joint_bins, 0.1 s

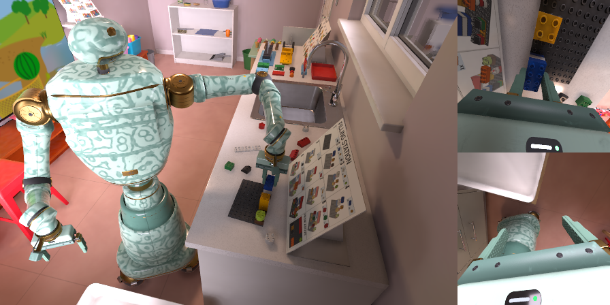R joints 10 21 -15 117 142 149 143, 361 -242 334, 0 0 -100, 0 -100 0, 110. L joints 73 93 -76 108 117 -96 10, 358 507 493, 1 0 -100, -56 -83 -1, 31. Torso joints 346. Base. Camera 965 169 1196, -74 21 -64, 27 96 1

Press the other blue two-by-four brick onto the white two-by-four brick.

128 128 128 128 128 128 128 255 128 128 128 128 128 128 128 48 128 128 128 128
